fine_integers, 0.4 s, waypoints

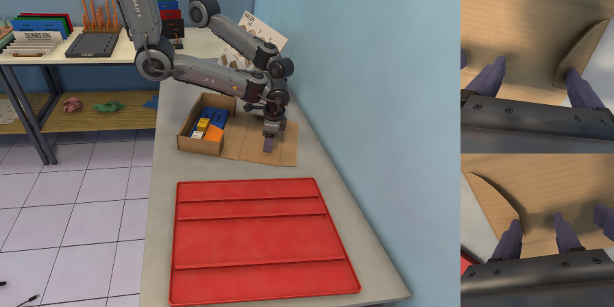R 411 -137 34, 1 9 -100, 14 99 9, 50. L 431 4 35, -1 -5 -100, 13 99 -5, 94. Base. Camera 293 -921 657, -1 75 -66, 100 6 5
41086,-13746,3365,2224,31260,1373,5041,43074,376,3528,-2116,-31288,833,9400,0,0,0

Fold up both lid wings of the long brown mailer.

40596,-16946,7900,1941,31279,1429,4999,43432,3642,8101,-2112,-31282,873,9400,0,-10,-4
